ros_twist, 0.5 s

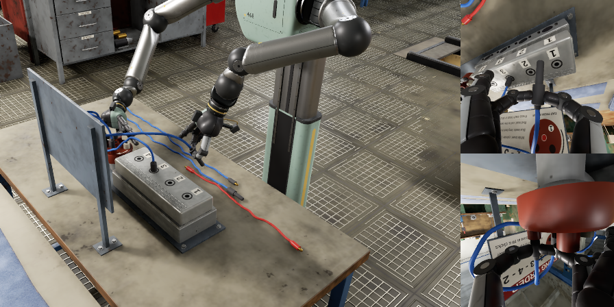R 682 -174 989, 71 68 -17, -70 72 -1, 8, tips 0 -15 129, 23 103 128, 0 10 131, -23 98 133. L 600 213 1092, 37 -20 -91, 46 89 -1, 13, tips 0 18 129, 23 -77 146, 0 -13 131, -23 -88 141. Base. Camera 1306 1122 1838, -58 -61 -54, -75 66 5

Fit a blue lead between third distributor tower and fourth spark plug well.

right_twist: {linear: {x: -0.002, y: -0.001, z: -0.001}, angular: {x: 0.00, y: 0.00, z: 0.00}}
right_gripper: {position: 0.009}
right_thumb: {thumb_x: 0.000, thumb_y: -0.040, thumb_z: 0.028}
right_index: {index_x: 0.000, index_y: 0.000, index_z: 0.000}
right_middle: {middle_x: 0.000, middle_y: 0.060, middle_z: 0.051}
right_ring: {ring_x: 0.000, ring_y: -0.002, ring_z: 0.004}
left_twist: {linear: {x: 0.005, y: -0.087, z: -0.008}, angular: {x: 0.00, y: 0.01, z: 0.11}}
left_gripper: {position: 0.000}
left_thumb: {thumb_x: 0.000, thumb_y: 0.000, thumb_z: 0.000}
left_index: {index_x: 0.000, index_y: 0.000, index_z: 0.000}
left_middle: {middle_x: 0.000, middle_y: 0.000, middle_z: 0.000}
left_ring: {ring_x: 0.000, ring_y: 0.000, ring_z: 0.000}
cmd_vel: {linear: {x: 0.000, y: 0.000}, angular: {z: 0.000}}
